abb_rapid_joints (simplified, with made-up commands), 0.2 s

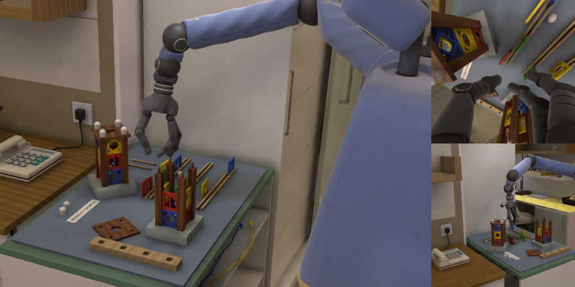R joints 109 36 -116 92 -61 24 -74, 848 -161 170, -1 28 -96, -72 -67 -18, 30, tips 0 -14 177, 15 57 178, -15 21 177. Torso joints 650. Base. Camera -287 1128 930, 53 -75 -39, -81 -58 4
MoveAbsJ [109.1,35.7,-116.0,92.2,-60.8,23.9,-74.2], v10, fine, tool0;
g_MoveTo 30.2;
Set_thumb [0.0,-14.0,176.7];
Set_index [15.2,56.7,177.8];
Set_middle [-15.2,20.5,177.5];
Set_torso [649.9];
Set_base [0.0,0.0,0.0];

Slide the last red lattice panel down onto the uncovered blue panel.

MoveAbsJ [105.6,35.8,-116.5,90.0,-58.1,21.2,-75.0], v300, fine, tool0;
g_MoveTo 29.9;
Set_thumb [0.0,-13.9,176.8];
Set_index [15.2,56.9,177.7];
Set_middle [-15.2,20.4,177.5];
Set_base [0.0,0.1,0.0];
